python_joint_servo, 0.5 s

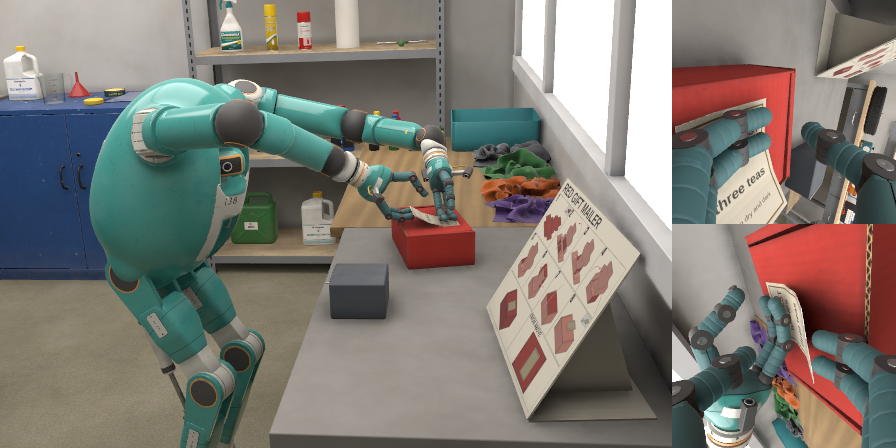R joints 115 60 -103 113 22 -37 -71, 611 -34 932, 71 46 -53, -58 -3 -82, 45, tips 0 -31 145, 12 30 146, -12 30 146. L joints 88 39 -55 65 -78 43 -39, 693 -23 913, 34 -76 -56, 20 -52 83, 23, tips 0 23 145, 12 -18 146, -12 -18 146. Torso joints 419. Base. Camera 1007 -1810 1463, -30 90 -30, 95 30 -4
right.servo_j([1.999, 1.049, -1.790, 1.979, 0.378, -0.651, -1.246])
right.gripper.move(0.045)
right.move_thumb(0.000, -0.031, 0.145)
right.move_index(0.012, 0.030, 0.146)
right.move_middle(-0.012, 0.030, 0.146)
left.servo_j([1.541, 0.684, -0.958, 1.142, -1.365, 0.753, -0.676])
left.gripper.move(0.023)
left.move_thumb(0.000, 0.023, 0.145)
left.move_index(0.012, -0.018, 0.146)
left.move_middle(-0.012, -0.018, 0.146)
torso.move(0.419)
base.move(0.000, 0.000, 0.000)

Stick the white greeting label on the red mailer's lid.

right.servo_j([2.026, 1.045, -1.807, 1.964, 0.426, -0.631, -1.264])
left.servo_j([1.515, 0.664, -0.951, 1.116, -1.354, 0.743, -0.718])
left.gripper.move(0.044)
left.move_index(0.012, -0.039, 0.148)
left.move_middle(-0.012, -0.039, 0.148)
torso.move(0.418)
